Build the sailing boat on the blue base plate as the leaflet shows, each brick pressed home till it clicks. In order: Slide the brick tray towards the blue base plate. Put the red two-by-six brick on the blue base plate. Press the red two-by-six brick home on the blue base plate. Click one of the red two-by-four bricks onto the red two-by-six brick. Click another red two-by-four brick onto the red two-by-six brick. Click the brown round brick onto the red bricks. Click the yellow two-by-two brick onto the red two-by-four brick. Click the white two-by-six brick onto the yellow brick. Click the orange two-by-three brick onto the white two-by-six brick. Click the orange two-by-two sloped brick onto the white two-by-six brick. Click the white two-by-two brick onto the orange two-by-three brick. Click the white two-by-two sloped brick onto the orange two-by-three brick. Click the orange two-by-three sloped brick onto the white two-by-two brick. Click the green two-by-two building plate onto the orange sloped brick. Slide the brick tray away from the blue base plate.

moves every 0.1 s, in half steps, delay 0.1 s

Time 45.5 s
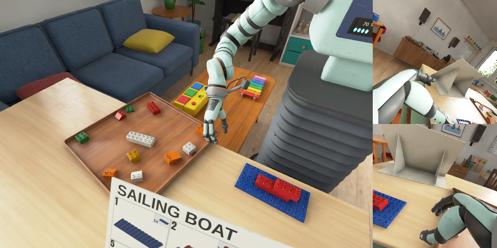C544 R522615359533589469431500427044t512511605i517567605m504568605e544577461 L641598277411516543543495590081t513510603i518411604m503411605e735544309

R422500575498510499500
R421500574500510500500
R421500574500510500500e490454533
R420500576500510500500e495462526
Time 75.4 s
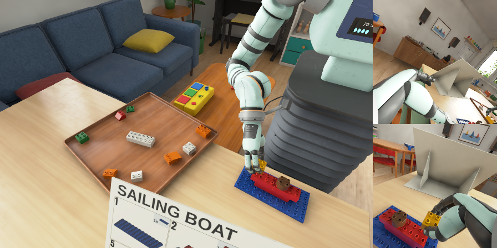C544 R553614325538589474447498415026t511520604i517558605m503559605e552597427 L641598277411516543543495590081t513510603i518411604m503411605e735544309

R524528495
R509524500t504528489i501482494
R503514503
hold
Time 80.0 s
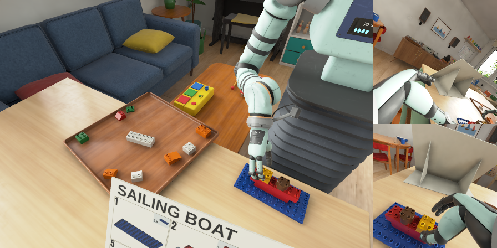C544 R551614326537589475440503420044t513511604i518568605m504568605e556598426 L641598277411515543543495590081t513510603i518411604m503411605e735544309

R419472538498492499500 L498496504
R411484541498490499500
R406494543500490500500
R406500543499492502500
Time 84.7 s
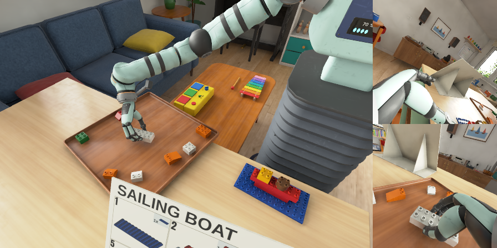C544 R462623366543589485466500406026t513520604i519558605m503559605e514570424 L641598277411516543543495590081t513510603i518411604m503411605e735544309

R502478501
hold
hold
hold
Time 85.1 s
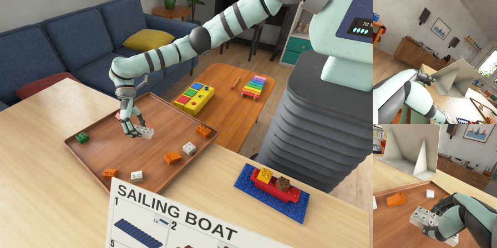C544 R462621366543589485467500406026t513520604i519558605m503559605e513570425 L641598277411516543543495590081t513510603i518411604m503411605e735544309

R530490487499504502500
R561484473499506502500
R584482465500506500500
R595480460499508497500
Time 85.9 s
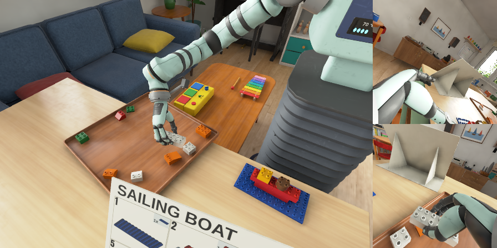C544 R495615351540590481457500410026t513520604i519558605m503559605e527579441 L641598277411516543543495590081t513510603i518411604m503411605e735544309

R599478455499508497500e526520501
R599478457498508499500e526524492
R597478456498508499500e527528484
R597480456501508498500e529530474
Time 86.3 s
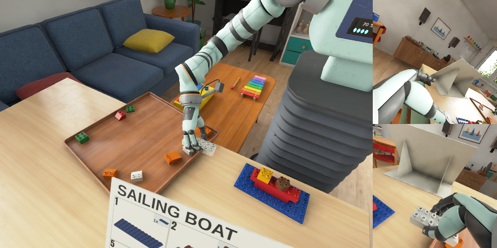C544 R517610340539589478451500413026t513520604i519558605m503559605e533584439 L641598277411516543543495590081t513510603i518411604m503411605e735544309

R597480456501508498500e534532465
R599478457498506499500e537536457
R599482457498506499500e541538453
R594486457501508498500e548536447
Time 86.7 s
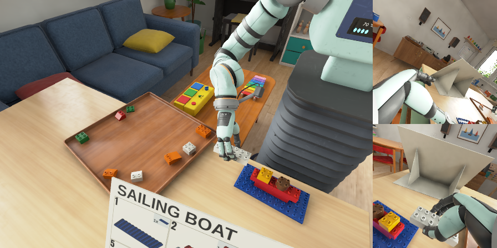C544 R539607330538589476446500416026t513520604i519558605m503559605e541592430 L641598277411516543543495590081t513510603i518411604m503411605e735544309

R588494461501508498500
R579502466500506500500
R565514472
R546524481
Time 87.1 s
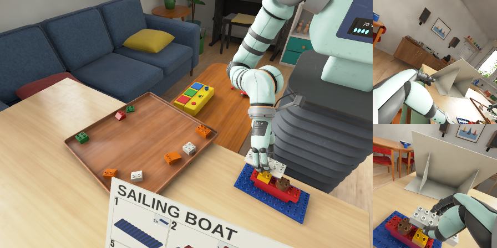C544 R556608322537589474442501419026t513520604i519558605m503559605e553598421 L641598277411515543543495590081t513510603i518411604m503411605e735544309

R526528492t504529489m501491497
R512526499
R502514501
R499502502
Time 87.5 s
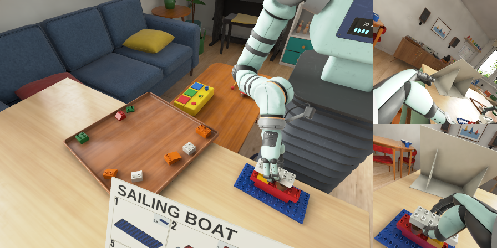C544 R560614320537589475442501419026t513520604i519558605m504559605e556598421 L641598277411516543543495590081t513510603i518411604m503411605e735544309

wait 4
R498496504
hold
R498496504
hold
hold
R500502504500502500500
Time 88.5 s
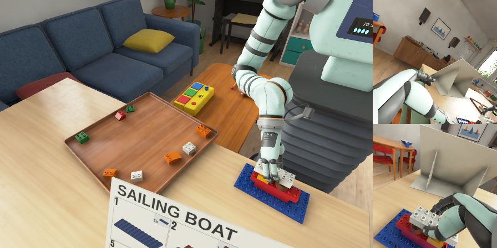C544 R560613320537589475442501419026t513520604i519558605m504559605e556598421 L641598277411516543543495590081t513510603i518411604m503411605e735544309

R501506507
R502506505
hold
R499500502
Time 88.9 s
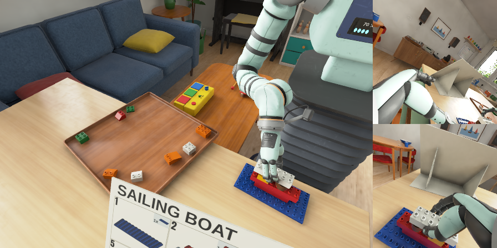C544 R560615321537589474441501419026t513520604i519558605m504559605e556598422 L641598277411516543543495590081t513510603i518411604m503411605e735544309

R497500501
R499498502
R501498503
R502498505t505529489i498481493
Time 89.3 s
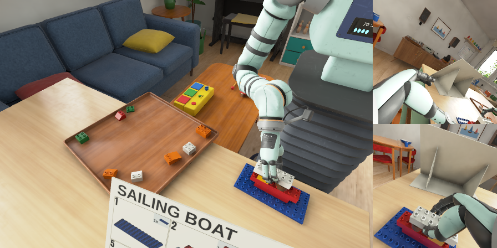C544 R560615321537589474441501419026t513520604i519558605m505559605e556598422 L641598277411516543543495590081t513510603i518411604m503411605e735544309

hold
R498498504
R497498503
hold
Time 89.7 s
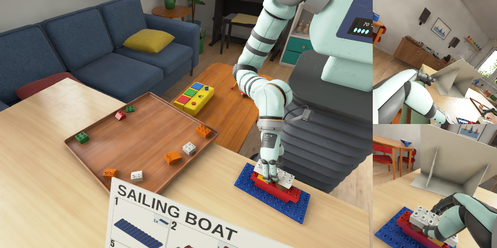C544 R560615321537589474441501419026t514520604i518558605m504559605e556598422 L641598277411516543543495590081t513510603i518411604m503411605e735544309

R497498501
R499500502
R501502503
R501508503499502497500
R499514502497502497500
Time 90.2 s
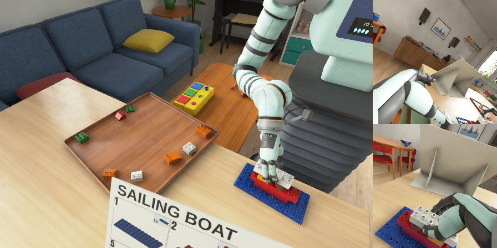C544 R560616321537589474441501419026t514520604i518558605m504559605e557598423 L641598277411516543543495590081t513510603i518411604m503411605e735544309

R498518504497500497500
R499520502
R502516501501500503500
R502514501503500508500t500522493i499486496m499493498
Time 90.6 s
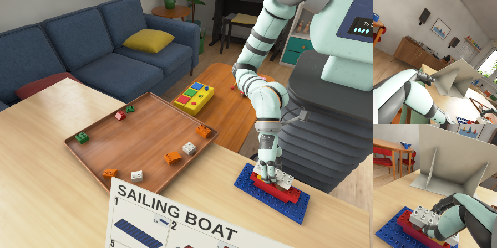C544 R560617321539588472441500419026t515520604i518558605m505559605e556598424 L641598277411515543543496590081t513510603i518411604m503411605e735544309

R502514501505500504500t500507498i499495499m500497499
R500512500505502498500t500499500i500501500m500501500
R500508500t500498500
R500498500t500498500i500501500m500501500
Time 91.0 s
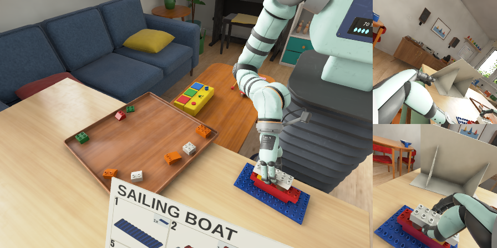C544 R560618321537589474441501419030t515518604i518560605m505560605e557599423 L641598277411516543543495590081t513510603i518411604m503411605e735544309

R501490503t500498500i500502500m500502500
R501488503t500494500i500506500m500506500
R499490502t499494500i500507500m500507500
Rt498496500i499504500m499505500
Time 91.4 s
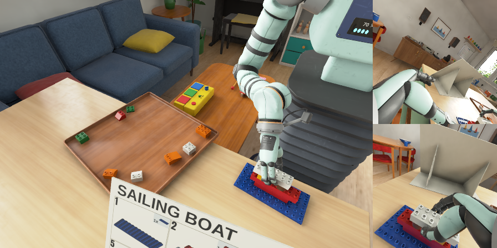C544 R560617321537589474441501419037t515515604i518564605m505564605e557599423 L641598277411516543543495590081t513510603i518411604m503411605e735544309

Rm499501500
hold
R498494504
R495476511t499500500
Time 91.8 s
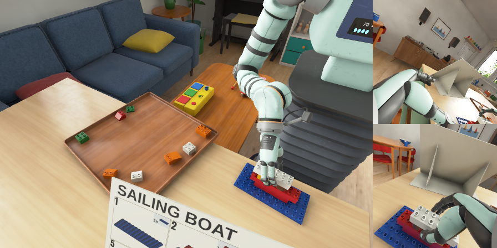C544 R560616321537589474441501419042t513512604i518567605m504567605e557599423 L641598277411516543543495590081t513510603i518411604m503411605e735544309

R486458520
R469458539
R453468560500502500500
R442482575500504500500
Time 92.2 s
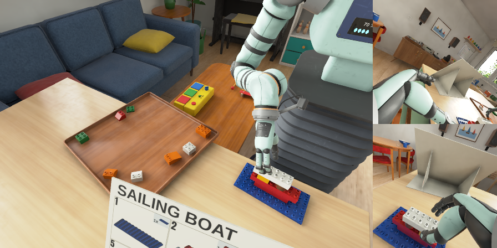C544 R552608331537589473440501420042t513512604i518567605m504567605e553597429 L641598277411515543543495590081t513510603i518411604m503411605e735544309

R437498581499506502500
R436508583499506502500
R434512582500506500500
R434516582500506500500
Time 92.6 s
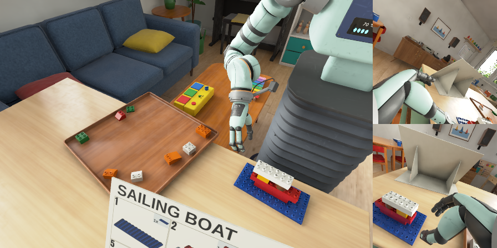C544 R539610347535589472437500423042t513512604i517566605m504567605e549588449 L641598277411516543543495590081t513510603i518411604m503411605e735544309

R434518582
R437520581501504503500
R438522579501506503500
R443524573500506500500
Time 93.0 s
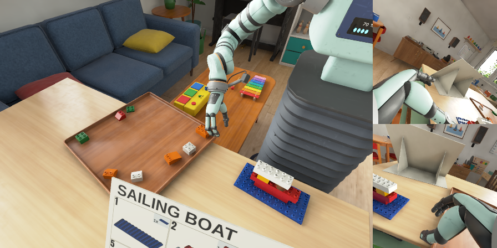C544 R524615365533590471434500425042t513512604i517566605m504567605e548576465 L641598277411516543543495590081t513510603i518411604m503411605e735544309

R452526562500506500500
R463532547e508482521
R474534532e507494508
R486520516
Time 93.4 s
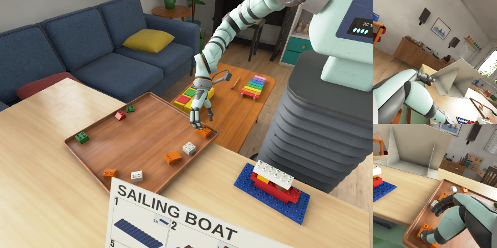C544 R515622376533589470432500427042t513512604i517566605m504567605e549570471 L641598277411516543543495590081t513510603i518411604m503411605e735544309

hold
hold
R502498501
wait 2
R500498500
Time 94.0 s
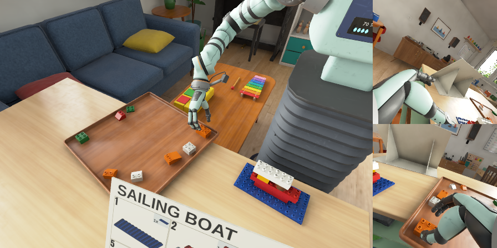C544 R515623376533590470432500427042t513512604i517566605m504567605e549570471 L641598277411516543543495590081t513510603i518411604m503411605e735544309

R501498498
hold
hold
hold
R501514503
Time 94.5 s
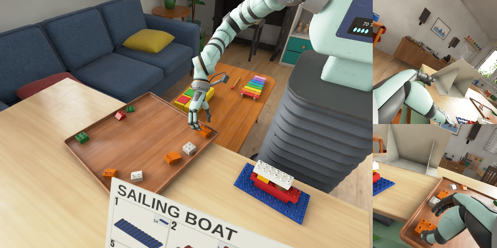C544 R515623375533590470432500427042t513512604i517566605m504567605e549571471 L641598277411516543543495590081t513510603i518411604m503411605e735544309

R500528504
R498524504501502503500
R499516502
R499508497500500500500
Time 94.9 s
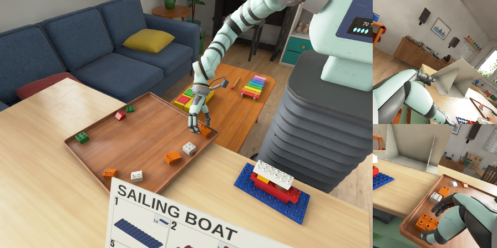C544 R515628376531590470431500427042t513512604i517566605m504567605e550573469 L641598277411516543543495590081t513510603i518411604m503411605e735544309

R494500493
R490498493
R490498493
R493496492
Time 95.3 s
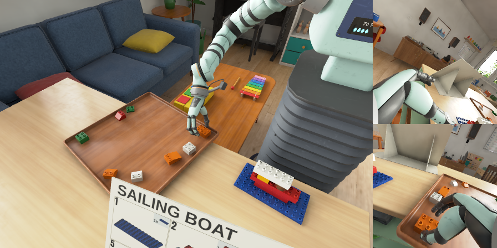C544 R513629374532590470432500427042t513512604i517566605m504567605e549573468 L641598277411516543543495590081t513510603i518411604m503411605e735544309

R494496493
R502498501
R507500508
R506504507
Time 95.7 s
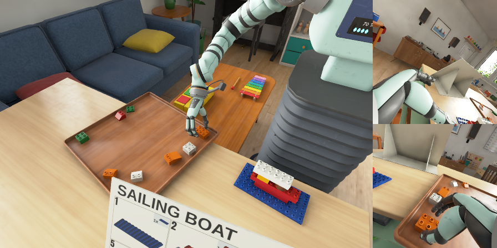C544 R514629374532590470432500427042t513512604i517566605m504567605e549574468 L641598277411516543543495590081t513510603i518411604m503411605e735544309

R503508503t500503500i500497500m500498500
R500508500t500509500i500492500m500492500
R500508500t500512500i500488500m500488500
Rt500503500i500497500m500497500
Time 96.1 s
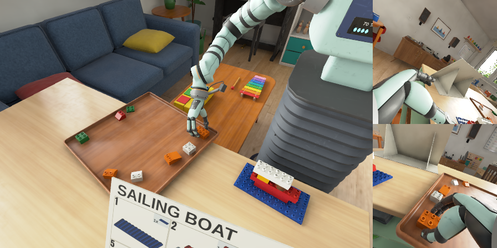C544 R514631374532590470432500427029t513518604i518560605m504560605e549574467 L641598277411516543543495590081t513510603i518411604m503411605e735544309

Rt501507499i500496499m500499500
Rt502519495i500489497m500496498
Rt503528490i499482494m500492497
Rm500492497
Rt502528490i499480494m500489497
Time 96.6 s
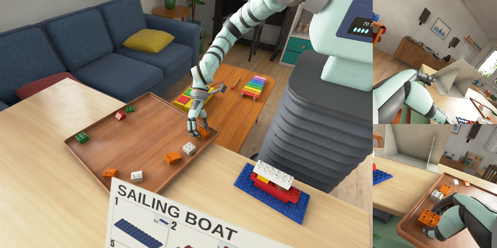C544 R514631374532590470432500427026t513521604i517559605m504560605e549574467 L641598277411516543543495590081t513510603i518411604m503411605e735544309

R500492500t502527490
R500482500
R499470502
R499462502
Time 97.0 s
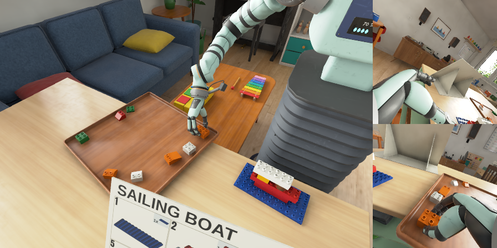C544 R514627374532590470432500427026t513520604i517559605m503559605e549573468 L641598277411516543543495590081t513510603i518411604m503411605e735544309

R500460500
R502464501
R500478500
R500490500
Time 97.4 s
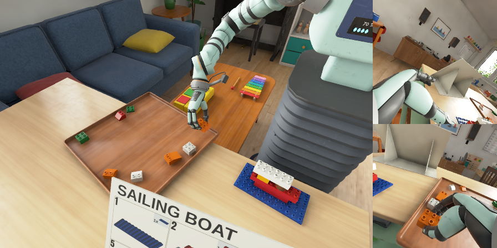C544 R514621374532590470432500427026t513520604i517559605m503559605e547570470 L641598277411516543543495590081t513510603i518411604m503411605e735544309

hold
hold
R518490480500498500500e506518487
R538480456500496500500e507532475
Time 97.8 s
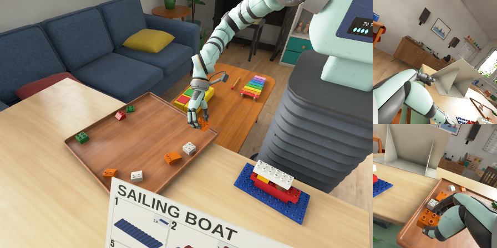C544 R517620371532590470432500426026t513520604i517559605m503559605e548572469 L641598277411516543543495590081t513510603i518411604m503411605e735544309

R551474442500496500500e504538467
R558470434500494500500e500542456
R561468429500494500500
R561466429498494499500
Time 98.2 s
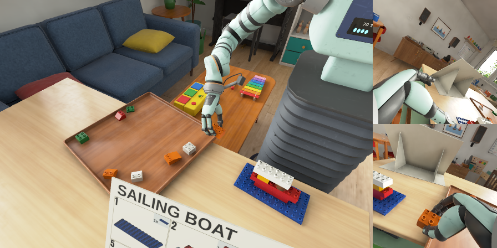C544 R528614358533590472435500424026t513520604i517559605m503559605e548581459 L641598277411516543543495590081t513510603i518411604m503411605e735544309

R563466430498494499500
R563468430500494500500
R561468429500494500500
R563468430498494499500
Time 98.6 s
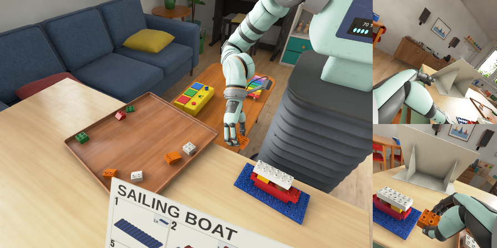C544 R542608342534590473438499421026t513520604i517559605m503559605e548590443 L641598277411516543543495590081t513510603i518411604m503411605e735544309

R563470430499494497500
R562476431501494498500
R556484435500494500500
R550494443
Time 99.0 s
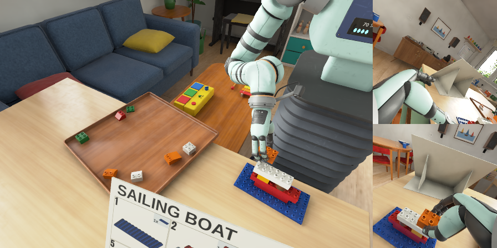C544 R556603326535590475442500419026t513520604i517559605m503559605e550597423 L641598277411516543543495590081t513510603i518411604m503411605e735544309

R539508456498498499500t501528489
R529518469
R517522486
R506522496
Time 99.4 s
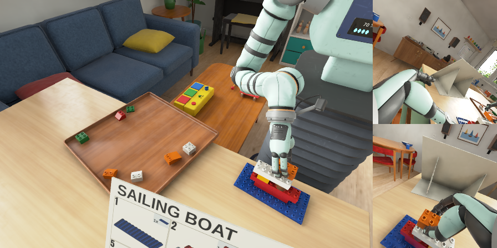C544 R563607318536590475442500418026t511521604i517558605m503559605e554598417 L641598277411516543543495590081t513510603i518411604m503411605e735544309

R500514500
hold
hold
hold
hold
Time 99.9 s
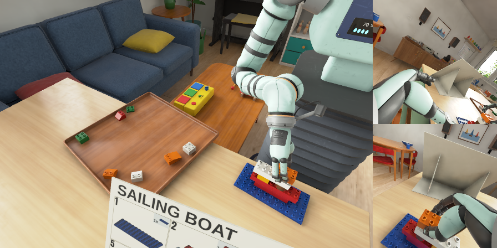C544 R563609318536590474442500418026t511521604i517558605m503559605e554598417 L641598277411516543543495590081t513510603i518411604m503411605e735544309

hold
R498496504
R498494505
hold
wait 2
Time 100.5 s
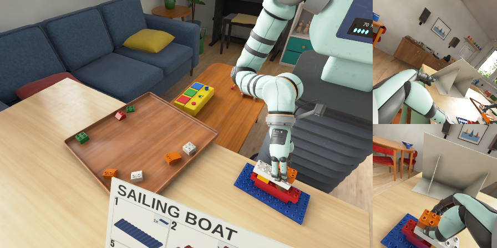C544 R563609318536590474442500418026t511521604i517558605m503559605e554598418 L641598277411516543543495590081t513510603i518411604m503411605e735544309

R503502503500504500500
R503504503500506500500
R503504503500504500500t504528490
R501502503
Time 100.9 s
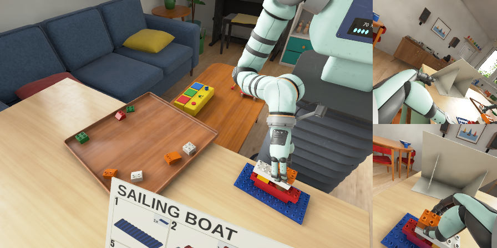C544 R564610318535590473440500420026t512521604i517558605m503559605e556599418 L641598277411516543543495590081t513510603i518411604m503411605e735544309

R499500502
R497500501
R499498502
R501498503
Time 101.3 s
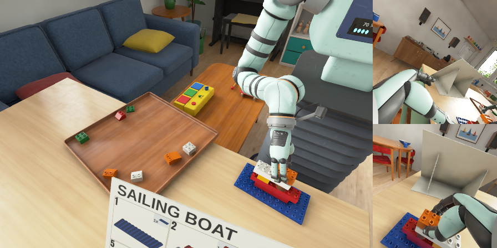C544 R564611318535590473440500420026t512520604i517558605m503559605e556599418 L641598277411516543543495590081t513510603i518411604m503411605e735544309

hold
R500498504
hold
R498498504
hold
R497498501
R497500501
R499502502
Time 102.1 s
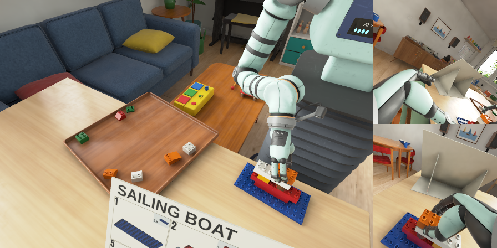C544 R564611318535590473440500420026t512520604i517558605m503559605e556599418 L641598277411516543543495590081t513510603i518411604m503411605e735544309

R501508503499500497500
R500514504497500497500
R498516504497500497500
R499516502
